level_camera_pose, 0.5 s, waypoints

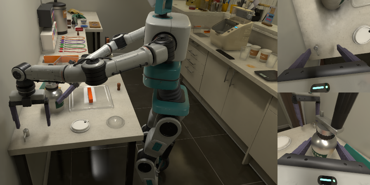R -413 647 1010, -51 46 -73, -82 0 57, 99. L -428 658 796, 0 100 0, 97 0 23, 116. Base. Camera 1521, 4 50 86, 100 -7 0
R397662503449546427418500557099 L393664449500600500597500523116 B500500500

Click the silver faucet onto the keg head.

R397662502449545427418500557089 L392674449500600500597500525116
